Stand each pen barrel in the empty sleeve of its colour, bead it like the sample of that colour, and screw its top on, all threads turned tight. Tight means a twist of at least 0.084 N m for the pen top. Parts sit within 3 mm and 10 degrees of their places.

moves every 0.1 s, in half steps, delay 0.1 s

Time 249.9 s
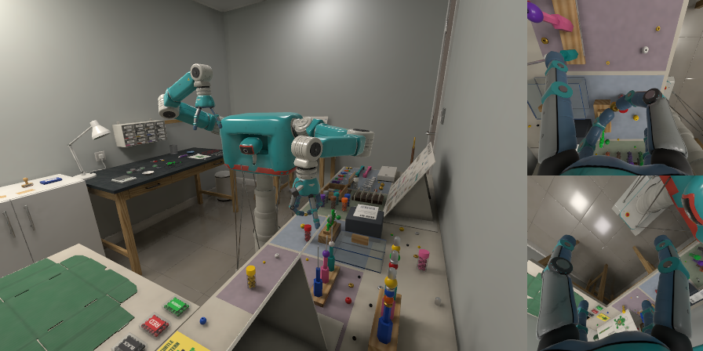C518 R436526524499600500585500448126t500427623i572500623m500572623r428500623e383504561 L529588425500600499403500475009t500511611i585500618m500489611r422500621e583543473

L547446424
L548468420
L545482423
L533502446
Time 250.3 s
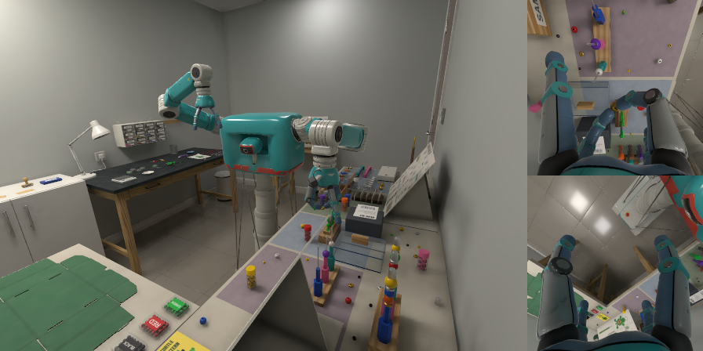C518 R436526523499600500585500448126t500427623i572500623m500572623r428500623e383504561 L539578408500600500403500475009t500511611i585500618m500489611r422500621e577537470

L520518469
L510516488
hold
hold
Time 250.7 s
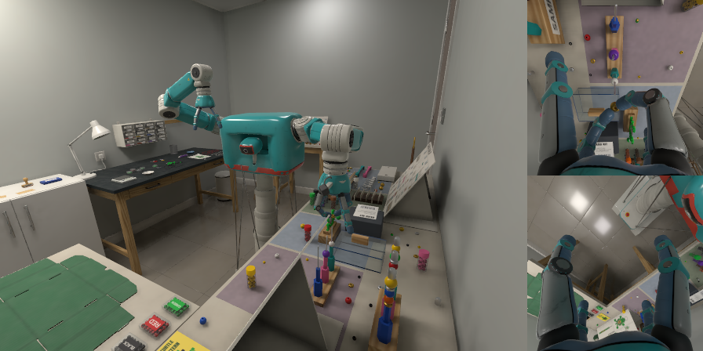C518 R436526523499600500585500448126t500427623i572500623m500572623r428500623e383504561 L543581402500600500403500475009t500511611i585500618m500489611r422500621e571537468

hold
hold
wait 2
L502512500
L502524498
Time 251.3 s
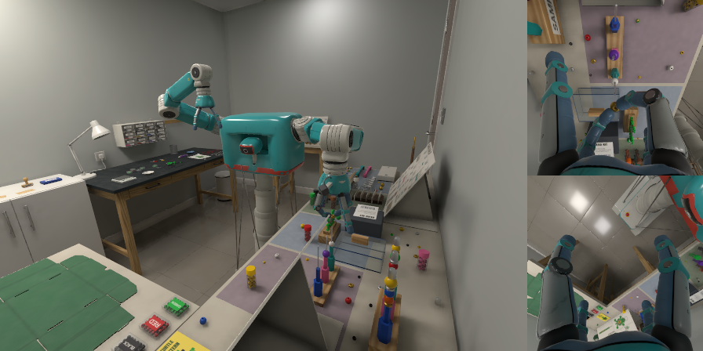C518 R436526523499600500585500448126t500427623i572500623m500572623r428500623e383504561 L543581402500600500403500475009t500511611i585500618m500489611r422500621e571537468

L500526500
L500522500
L500516502
L500514502
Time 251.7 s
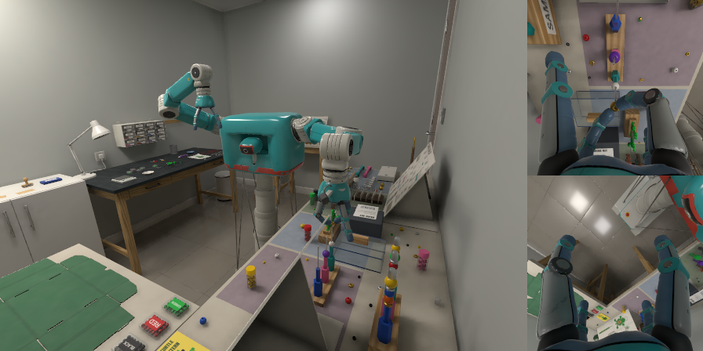C518 R436526523499600500585500448126t500427623i572500623m500572623r428500623e383504561 L543587402500600500403500475009t500511611i585500618m500489611r422500621e571540468

L500520500
L500528502
L502532502
L502532502
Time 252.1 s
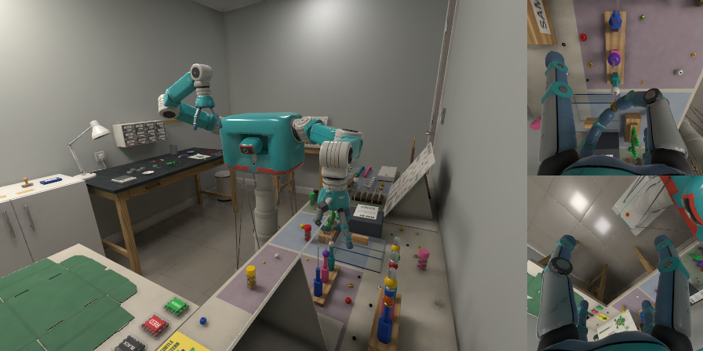C518 R436526523500600500585500448126t500427623i572500623m500572623r428500623e383504561 L543591402500600500403500475009t500511611i585500618m500489611r422500621e571542468

L502528502
L500524502
L500514502
hold
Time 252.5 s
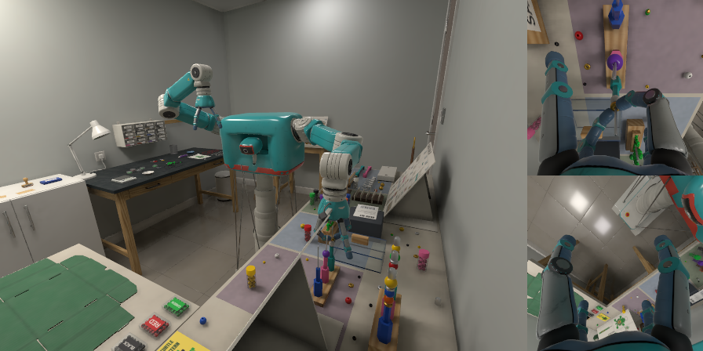C518 R436526523500600500585500448126t500427623i572500623m500572623r428500623e383504561 L543599402500600500403500475009t500511611i585500618m500489611r422500621e571545469

hold
Lt500497498m500504498r501500500
Lt500499499m500501499
Lt500501500m500499500r499500500
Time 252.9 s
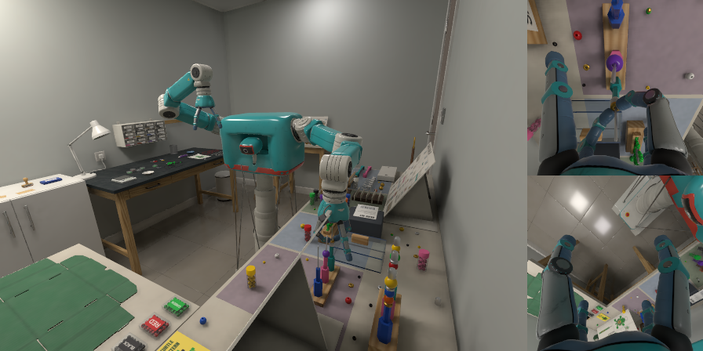C518 R436526523499600500585500448126t500427623i572500623m500572623r428500623e383504561 L543600402500600500403500475009t500511611i585500618m500489611r423500621e571546469

Lt500503500m500498500r499500500
Lt500504500m500496500
Lt500507500i505500496m500493500r492500495
Lt500505500r489500494
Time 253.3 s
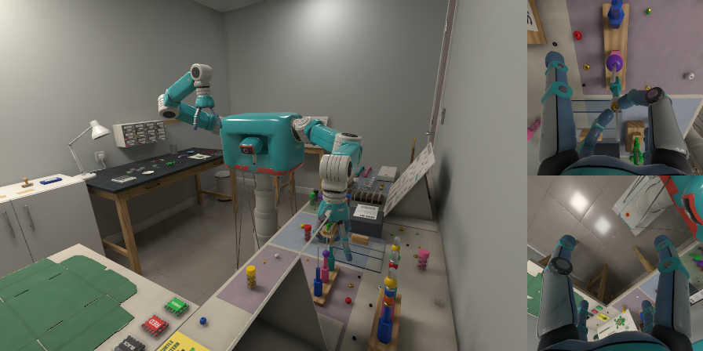C518 R436526523499600500585500448126t500427623i572500623m500572623r428500623e383504561 L543600402500600500403500475015t500514611i585500617m500486611r422500621e571546469

Li509500493r489500493
Li509500493r490500493
Lr492500494
Lr494500495
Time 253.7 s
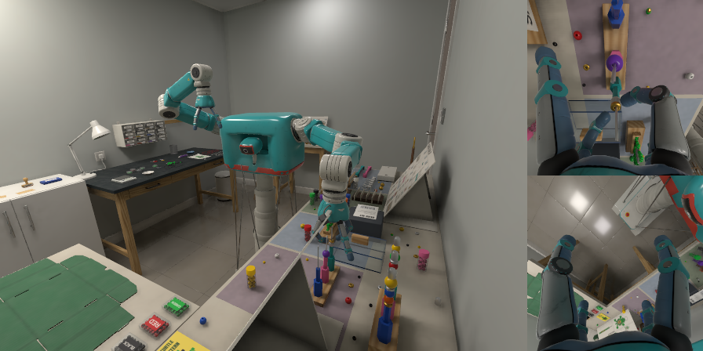C518 R436526523499600500585500448126t500427623i572500623m500572623r428500623e383504561 L543600402500600500403500475024t500519611i593500612m500482611r409500613e571546469

Li503500498
Lr498500498
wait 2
L502474502i502500498r498500498
L502452502
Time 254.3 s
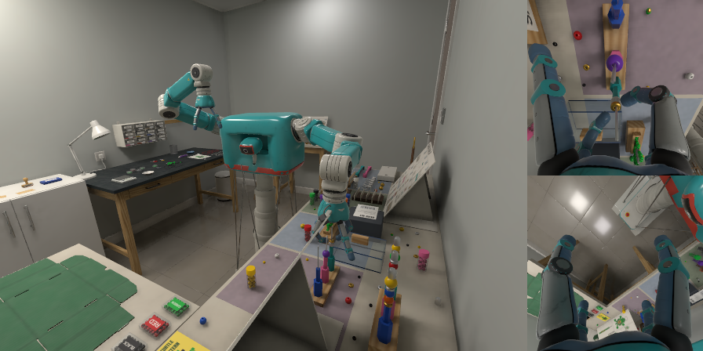C518 R436526523499600500585500448126t500427623i572500623m500572623r428500623e383504561 L543600402500600500403500475024t500519611i595500610m500481611r406500610e571546469

L500440502r497500497
L500438502
L500442502
L500454502
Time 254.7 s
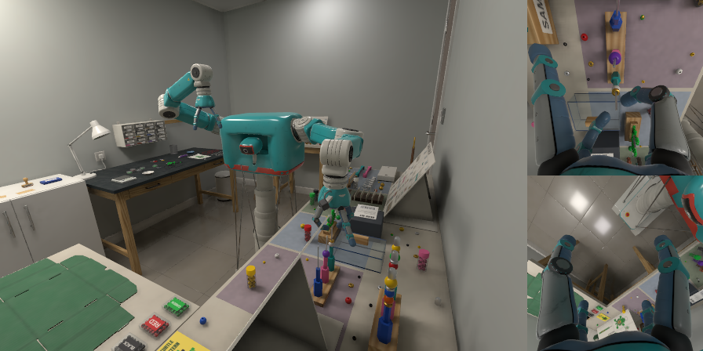C518 R436526523499600500585500448126t500427623i572500623m500572623r428500623e383504561 L543588402500600500403500475024t500519611i595500610m500481611r406500610e571540468

L500474502
L502490502
hold
hold
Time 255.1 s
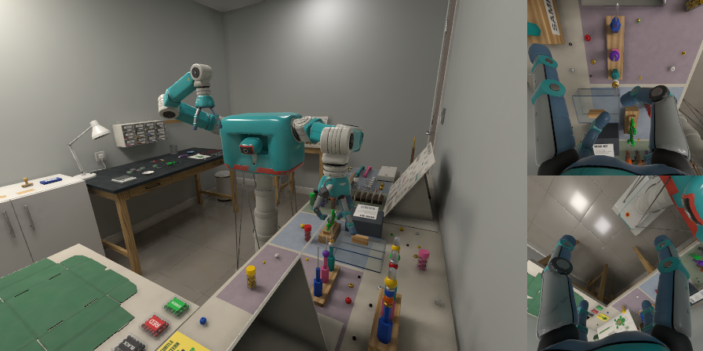C518 R436526523499600500585500448126t500427623i572500623m500572623r428500623e383504561 L543582402500600500403500475024t500519611i595500610m500481611r406500610e571538468

Lm500500501r498500499
Lt500506506i499500501m500494506r501500501
Lt500520512i491500506m500477513r509500506
Lt500539513i483500511m500462513r517500511
Lt500542507i481500511m500455506r519500511
